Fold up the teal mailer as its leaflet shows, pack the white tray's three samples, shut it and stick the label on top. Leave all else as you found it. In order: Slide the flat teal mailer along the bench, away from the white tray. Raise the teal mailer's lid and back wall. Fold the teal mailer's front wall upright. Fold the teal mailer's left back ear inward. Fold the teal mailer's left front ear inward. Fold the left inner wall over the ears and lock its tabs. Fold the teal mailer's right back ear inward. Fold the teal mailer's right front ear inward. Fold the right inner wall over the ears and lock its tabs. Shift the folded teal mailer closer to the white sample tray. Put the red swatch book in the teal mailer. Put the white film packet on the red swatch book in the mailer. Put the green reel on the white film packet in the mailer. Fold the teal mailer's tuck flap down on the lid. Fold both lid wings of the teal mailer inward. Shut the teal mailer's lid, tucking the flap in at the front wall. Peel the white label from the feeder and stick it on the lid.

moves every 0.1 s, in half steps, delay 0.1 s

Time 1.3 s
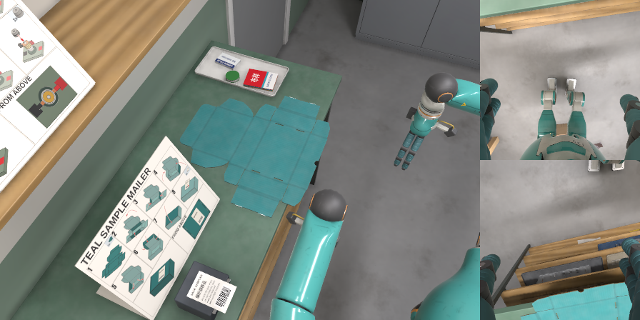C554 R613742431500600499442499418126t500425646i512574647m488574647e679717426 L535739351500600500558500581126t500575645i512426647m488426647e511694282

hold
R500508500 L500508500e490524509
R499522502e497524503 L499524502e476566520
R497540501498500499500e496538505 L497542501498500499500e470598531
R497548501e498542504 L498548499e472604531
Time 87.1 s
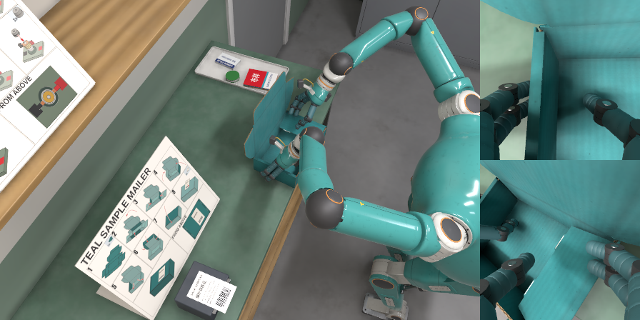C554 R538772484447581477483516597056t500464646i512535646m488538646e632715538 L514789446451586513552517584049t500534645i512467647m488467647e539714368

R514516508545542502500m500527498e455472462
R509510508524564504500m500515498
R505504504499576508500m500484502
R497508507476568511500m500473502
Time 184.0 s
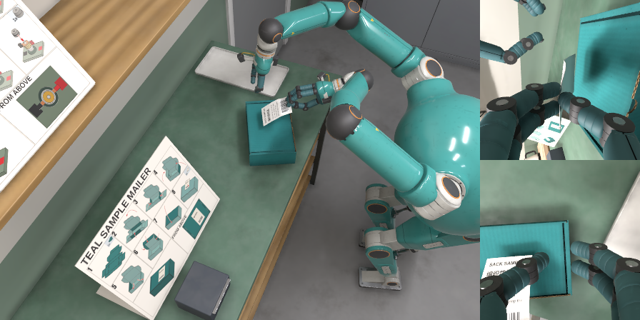C554 R504753507483598506496493600023t500480645i512520647m488520647e578710541 L532755488406534496534594501000t500507645i512493646m488494647e559708427

L478504501
R500502496 L457508504500498500500
R499510476 L462520503
R499518456 L480532502
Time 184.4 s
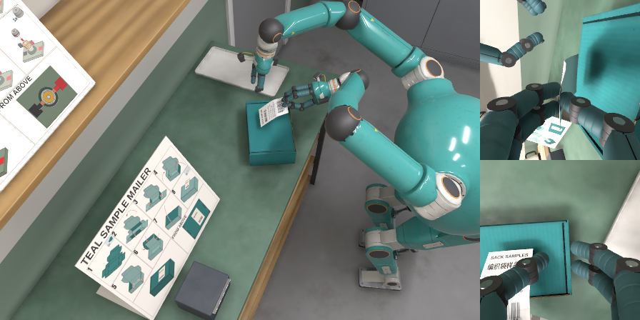C554 R504753507483598506496493600023t500480645i512520647m488520647e578710541 L527756489406534495534594501000t500507645i512493646m488494647e558709427

R501520446500498500500 L493538501500500500500
R500522444 L500538500502500496500
R501528446 L504534500501500492500
R501536452 L506526500502500486500
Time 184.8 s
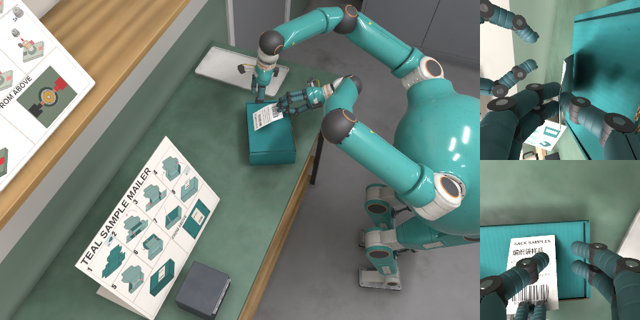C554 R504757497482598506495493600023t500480645i512520647m488520647e575711537 L525763489407535495535594502000t500507645i512493646m488494647e556713428

R501544468500498500500 L506524500501500483500
R499552482 L504522500500500485500
R499554493 L504514502500500489500
R501550498 L502506501
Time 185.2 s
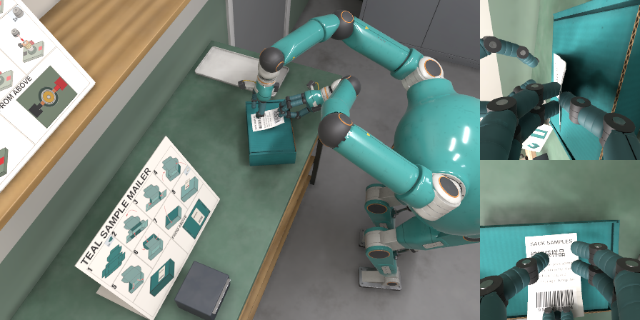C554 R504766489482598506494493600023t500480645i512520647m488520647e572715534 L526769489411545495545589502000t500507645i512493646m488494647e554716427

R500536500
R500526500
R500522500
R499520502
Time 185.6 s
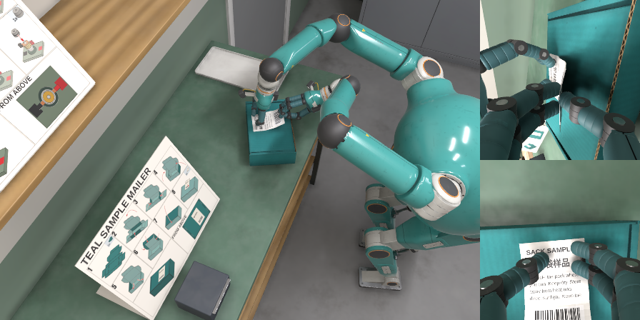C554 R504774489482598505494493600023t500480645i512520647m488520647e571718535 L526770489412547495547588503000t500507645i512493646m488494647e554716427

R499522502
hold
Rm500499501
hold
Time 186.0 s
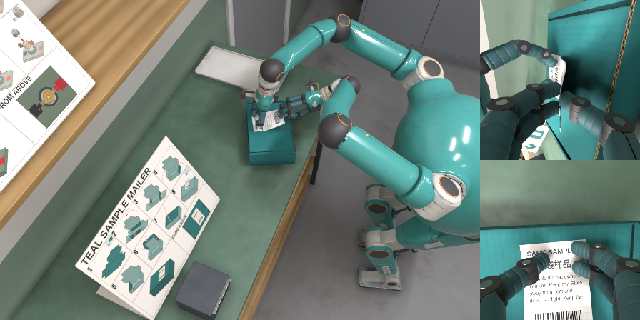C554 R504774488482598505494494600023t500480645i512520647m488520646e571719536 L526770489412547495547588503000t500507645i512493646m488494647e554716427

Rt500498501m500498501 Lt500496498i500505498m500504498
Lt500499499i500502499m500501499
Rt500498502 Lt500501500i500499500m500499500
Lt500502500i500498500m500498500
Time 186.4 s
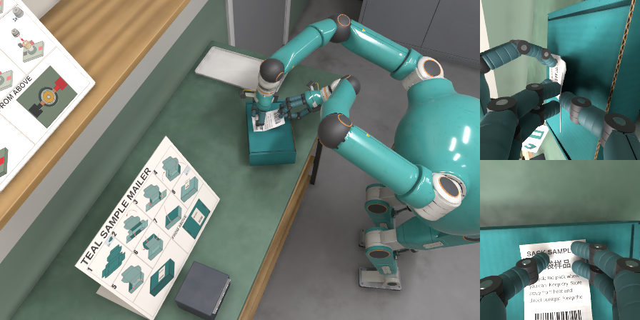C554 R504774489482598505494494600023t500480645i512520647m488520646e571719536 L526770489412547495547588503000t500508645i512493646m488494646e554716427

Rt500498502 Lt500503500i500496500m500496500
Lt500504500i500495500m500495500
Lt500507500i500494500m500493500
Rt500497501m500497501 Lt500507500i500495501m500494500
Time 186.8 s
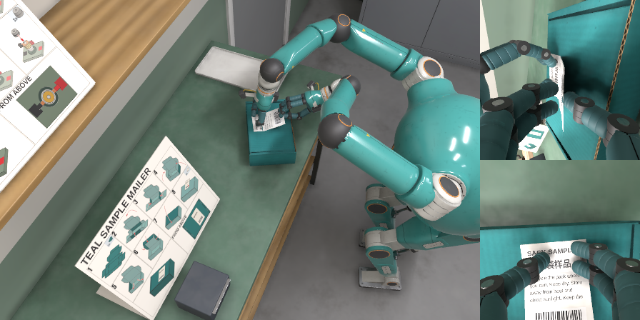C554 R504774488482598505494494600022t500481645i512520647m488520646e571719536 L527770489412547495547588503005t500512645i512489646m488490646e554716427

Lt500506500
Rt500496501 Lt500504500
hold
hold
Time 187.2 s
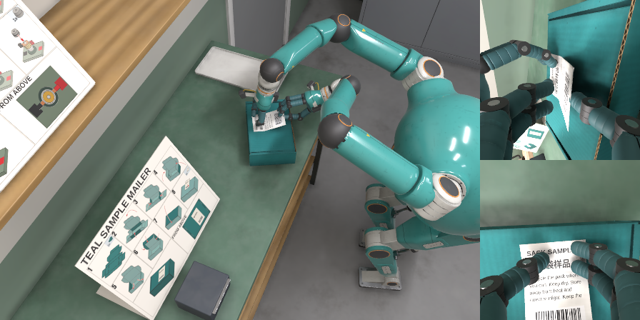C554 R504774489482598505494494600022t500480645i512520647m488519647e571719536 L527770489412547495547588503017t500519645i512486647m488485646e554716427

Rt500497502 Lt500499500
hold
Lt500498500
Lt500498500
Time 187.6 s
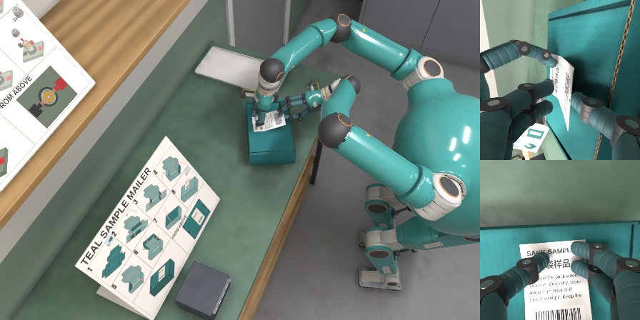C554 R504774489482598505494494600022t500480646i512520647m488519647e571719536 L527770489412547495547588503016t500519646i512486647m488485646e554716427

Rt500496501 Lt500498500
L496502498t500498500
hold
Rm500499500 Lt500499500
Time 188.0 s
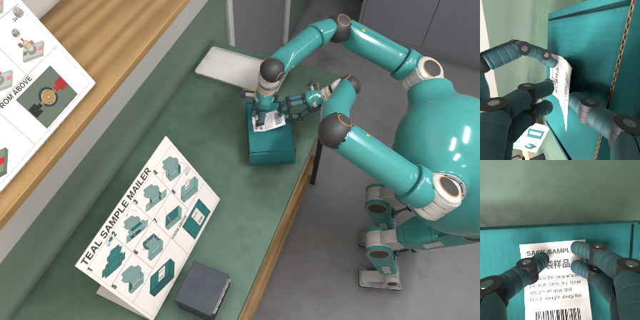C554 R504774489482598505494494600023t500479645i512520647m488519647e571719536 L527770489412547495547588503014t500516645i512486647m488485646e554716426

L496502498t500499500
Rt500496502
hold
hold
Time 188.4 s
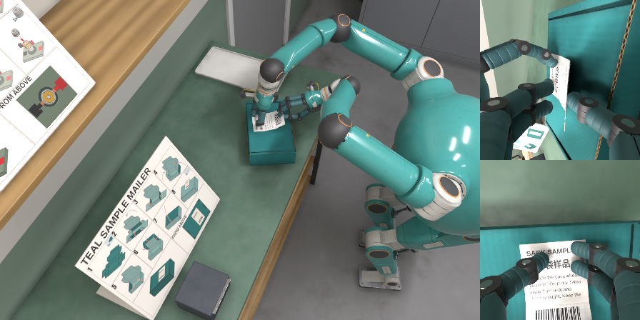C554 R504774489482598505494494600022t500480645i512520647m488519647e571719536 L526770489412547495547588503013t500515645i512486647m488485646e554716426

L500502500
L506502500t500501500
Rm500499500 L513500501
L514500502
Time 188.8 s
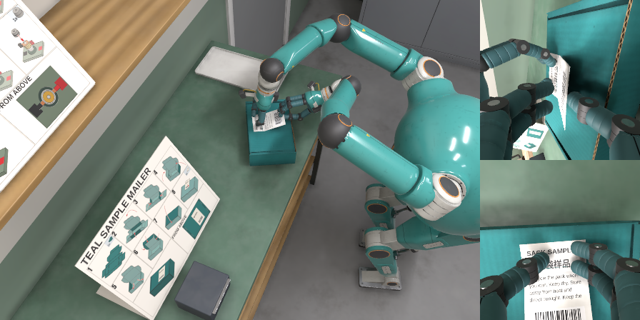C554 R504774489482598505494494600022t500480645i512520647m488519647e571719536 L527770489412547495547588503014t500516646i512486647m488485646e554716427

L513500501
Rt500495502m500499500 L513502501
L512500503
L512500503
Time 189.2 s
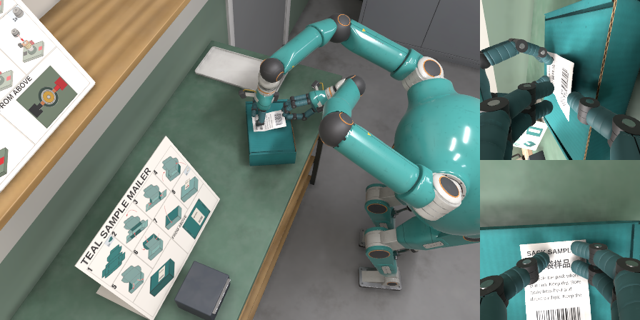C554 R504774488482598505494494600022t500480645i512520647m488519647e571719536 L531770489412547495547588503014t500516645i512486647m488485646e555716428

L523496501e514486513
L540490502e527468518
R501512503t500494502e501496498 L545484486501500498500e522464505
R501496503 L534478465500500496500
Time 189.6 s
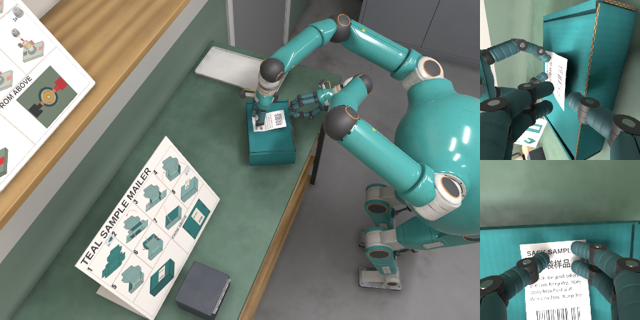C554 R504774489482598504494494600022t500480645i512520647m488519647e571719536 L538768489412547495547588502014t500516645i512486647m488485646e558712430

R513482501 L518474442501500492500
R530474500m500501500 L507474431499500491500
R540482502t500503499 L503474427499498491500
R540506502t500504499 L500474428499498491500
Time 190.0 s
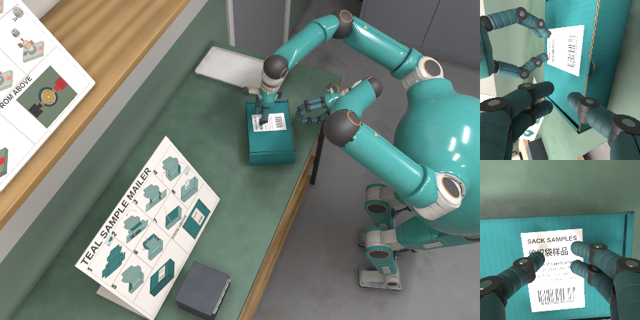C554 R509771489482598505494493600027t500475647i512520647m488519647e573716537 L541763477414551496551586503014t500516645i512486647m488485646e557706421

R527520503 L498476428499500491500
R514524502t500503499 L499476426499500491500
R506522500 L499482445500498494500
R502518501 L499492476
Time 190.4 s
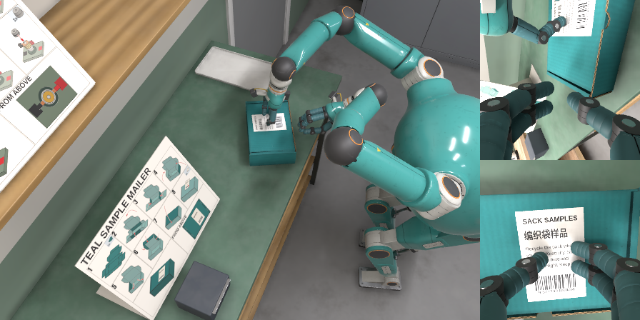C554 R514775489482598505494494600023t500480646i512520647m488520647e575716542 L541757460418557496557582503014t500516645i512485647m488485646e554702401

hold
R501508503 L499500502
R506498502 L500500500500500500500
R516486503t500499501 L500500500
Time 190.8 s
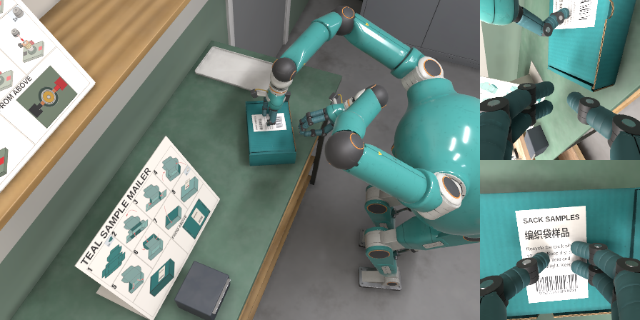C554 R514775489482598505494494600022t500480645i512520647m488520647e575716542 L541757460418557495557582503014t500516645i512485647m488485646e554702401

R529482504
R540488504
R536502502
R528512501e512492512
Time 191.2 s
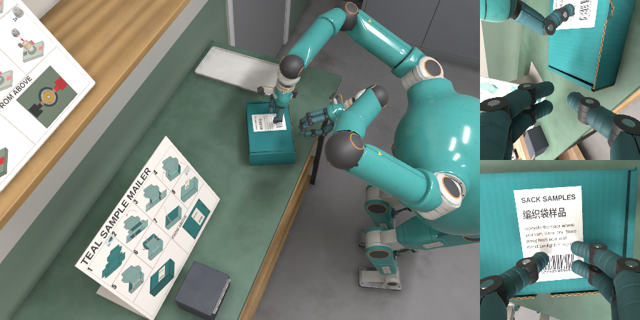C554 R521772490482598505494494600023t500479646i512520647m488520647e578714545 L541757460418557496557582503014t500516645i512485647m488485646e554701401

R515518500
R506520500
R500518500
hold
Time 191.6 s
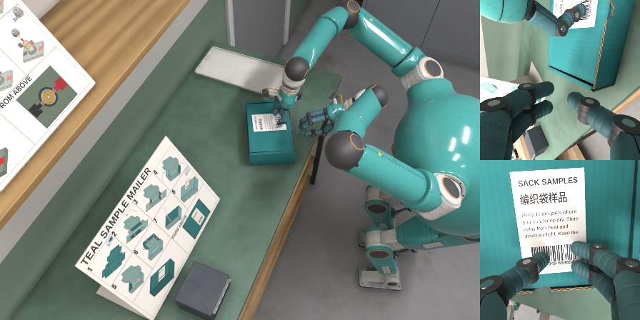C554 R523775490482598505494494600022t500480645i512520647m488520647e579714547 L542757460418557496557582503014t500516645i512485647m488485646e554702401

Rt500499500
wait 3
Rt500499501
hold
hold
Rt500498501 L499500502
hold
hold
R499514502
R499516502
R499518502t500498502
R499520502
Rt500497502
hold
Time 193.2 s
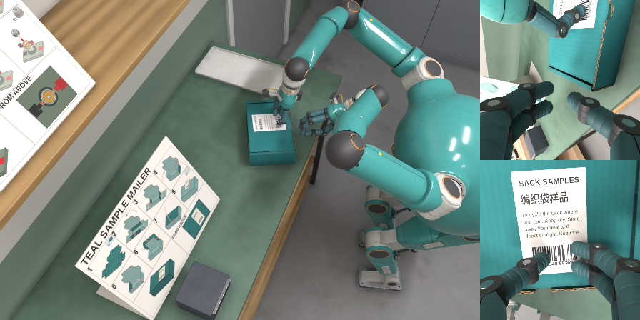C554 R523775489482598504494495600022t500481645i512520647m488520646e579714547 L542757460418557496557582503014t500516645i512485647m488485646e554702401

hold
R500504504t500487502i500508500m500508501 Lt500508500i500491500m500491500
R498488504t500475501i500516500m500519501 Lt500517500i500483500m500483500
R497470501t500471499i500517500m500519500 Lt500522500i500478500m500478500
R495454502t500485498m500512499 Lt500516500
R486440507t500499499
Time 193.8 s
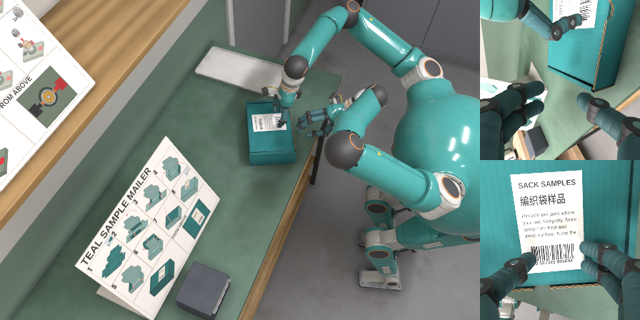C554 R523771490483598505494494600061t500457646i512534647m488536647e580712546 L541757460418557495557582503048t500534646i512469647m488468647e554702401

R476434511t500506500 L500500500
R473432512
R473432512
R473432512
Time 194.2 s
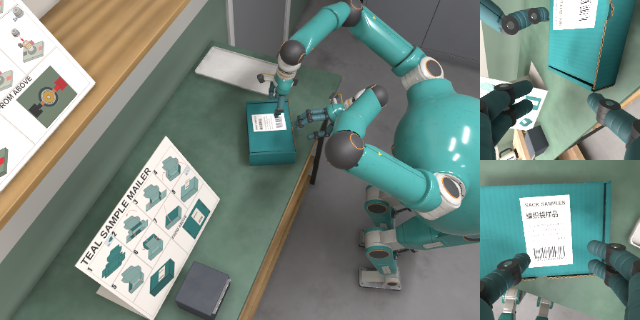C554 R519759492483598505494494600061t500460646i512537647m488538646e580709544 L541757460418557495557582503059t500539646i512463647m488462646e554702401

R473436512e500478474
R483462508e501484483
R495488502e502492494
hold
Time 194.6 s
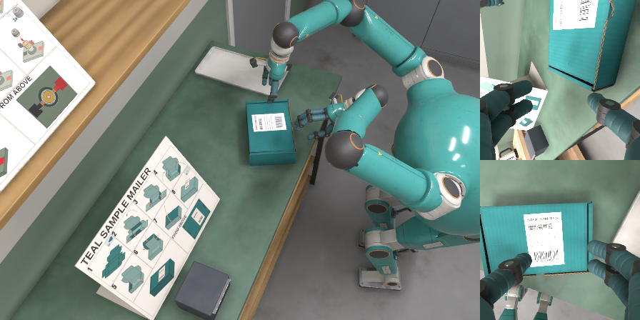C554 R514746494483598505494493600060t500460646i512537647m488538646e580705539 L541757460418557495557582503059t500539646i512463647m488462646e554701401

R500500500
L500498496
L502488475
L503478451
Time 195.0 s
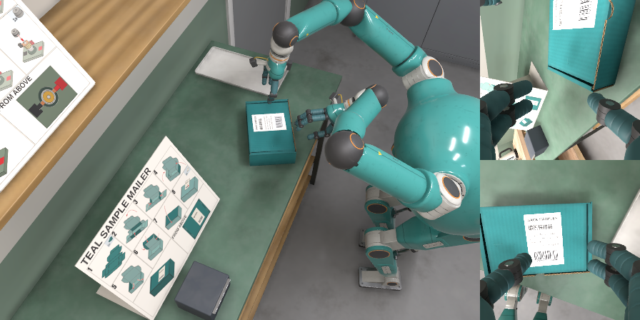C554 R514746494483598506494493600060t500460646i512537647m488538646e580705539 L541757460418557495557582503059t500539646i512463647m488462646e554701401

L504474439
L503472436e513484427
L503472436e519486425
L503474442
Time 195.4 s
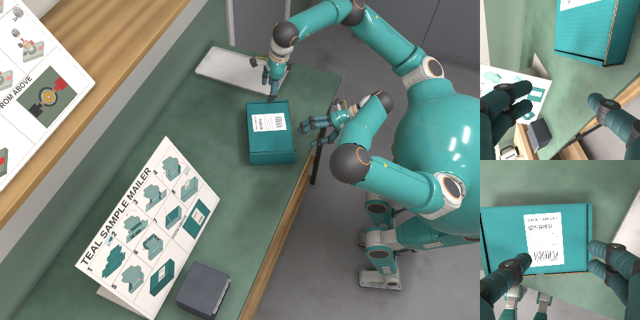C554 R514746494482598506494493600060t500460646i512537647m488538646e580705539 L542752448418557496557582503059t500539646i512463647m488462646e555699387

L502486464
L501494487
hold
hold
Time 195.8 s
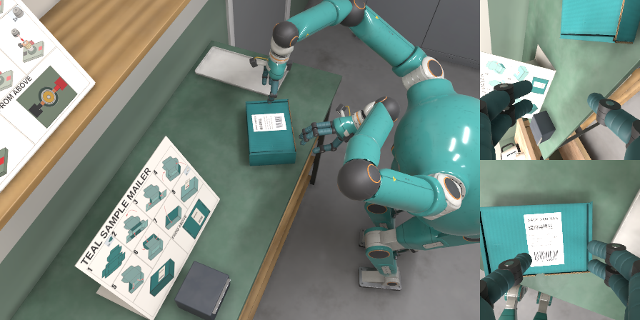C554 R514746494482598506494493600060t500460646i512537647m488538646e580705539 L543748440418557496557582503059t500539646i512463647m488462646e558698378

hold
hold
hold
hold
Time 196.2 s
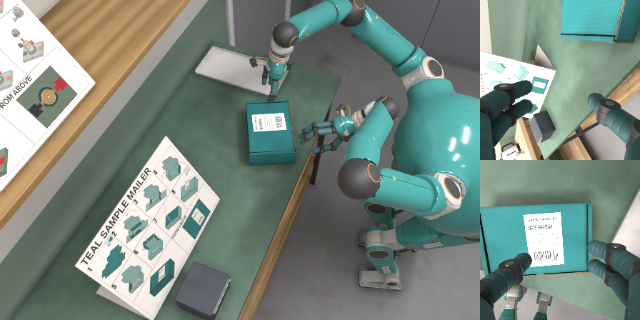C554 R514746494483598506494493600060t500460646i512537647m488538646e580705539 L543748440418557495557582503059t500539646i512463647m488462646e558698378

hold
hold
hold
hold
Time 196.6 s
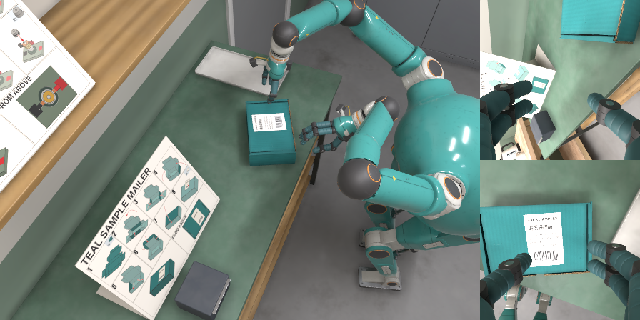C554 R514746494483598506494493600060t500460646i512537647m488538646e580705539 L543748440418557495557582503059t500539646i512463647m488462646e558698378

done
